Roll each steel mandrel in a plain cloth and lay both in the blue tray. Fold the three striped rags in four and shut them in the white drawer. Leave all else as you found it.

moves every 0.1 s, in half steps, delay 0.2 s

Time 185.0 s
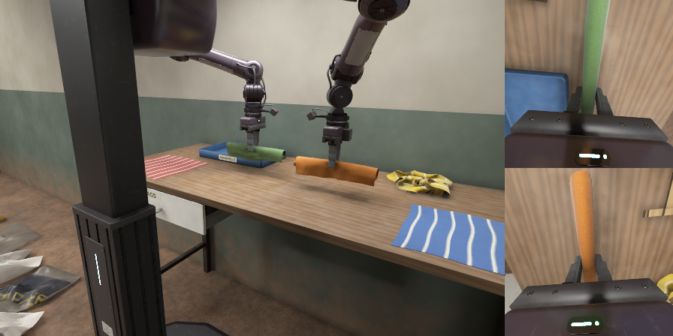C517 R566565472500600500555500583024e565456408 L502565527500600500444500417025e433469533

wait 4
B501501500
B502503500
B503504500
L496496500 B503505500
B504506501
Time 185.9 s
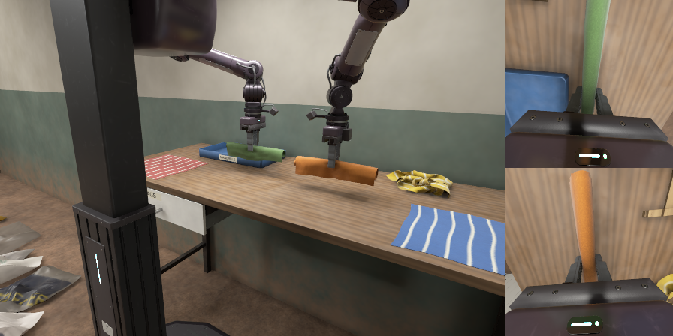C517 R566565473500600500555500583024e565456410 L502565528500600500444500417025e433469534

B505507500
B505507500
B505508500
B506508500
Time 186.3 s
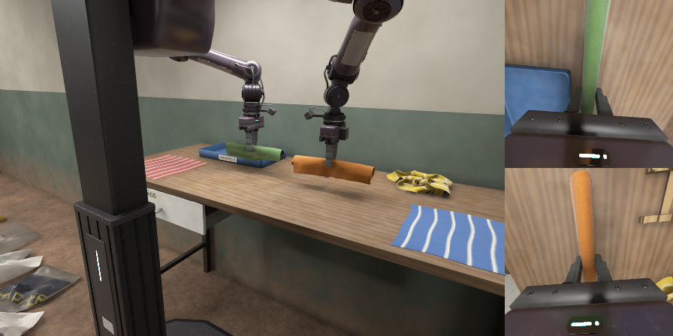C517 R565565477500600500555500583024e564456413 L500565532500600500444500417025e432469537

B506508500
B506508500
B506508501
B506508500
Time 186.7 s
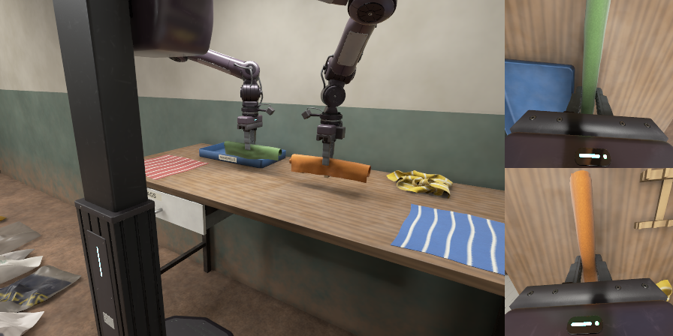C517 R563565481500600500555500583024e562456417 L499565536500600500444500417025e430469541

B505508500
B504507500
B504506500
B504505500
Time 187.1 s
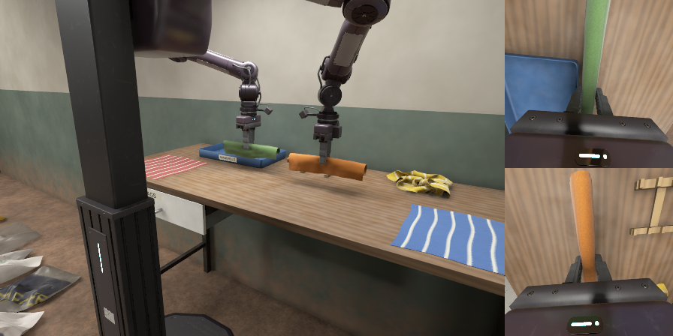C517 R561565485500600500555500583024e561456421 L497565540500600500445500417025e428469545

B503504500
B502503500
hold
hold
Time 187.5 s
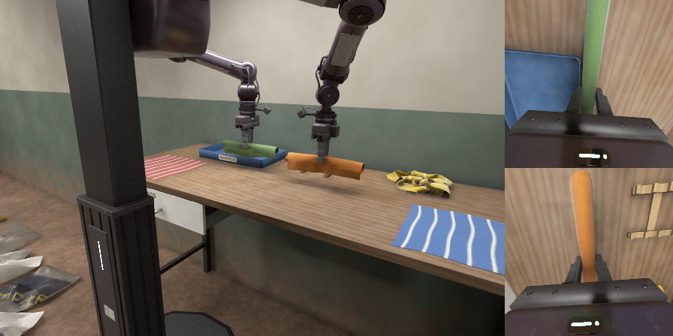C517 R561565487500600500555500583024e560456423 L496565542500600500444500417025e428469547

B500501500
B501502500
B502503500
B503504501
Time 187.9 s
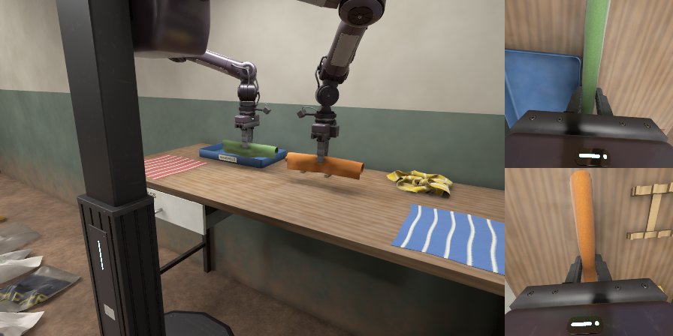C517 R561565487500600500555500583024e559456424 L496565542500600500444500417025e427469548

B504505501
B505506500
B505507500
B505508500
